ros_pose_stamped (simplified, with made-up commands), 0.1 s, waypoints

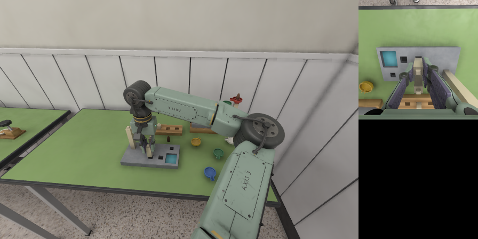R 660 80 86, 0 -1 -100, 19 98 -1, 19. Base. Camera 243 -8 530, 80 -8 -59, -10 -100 0
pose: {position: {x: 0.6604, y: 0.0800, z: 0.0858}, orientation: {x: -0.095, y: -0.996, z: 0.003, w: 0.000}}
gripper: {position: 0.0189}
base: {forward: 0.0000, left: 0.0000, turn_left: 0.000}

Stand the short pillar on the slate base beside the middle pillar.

pose: {position: {x: 0.6604, y: 0.0800, z: 0.0816}, orientation: {x: -0.095, y: -0.995, z: 0.003, w: 0.000}}
gripper: {position: 0.0102}
base: {forward: 0.0003, left: -0.0002, turn_left: 0.000}
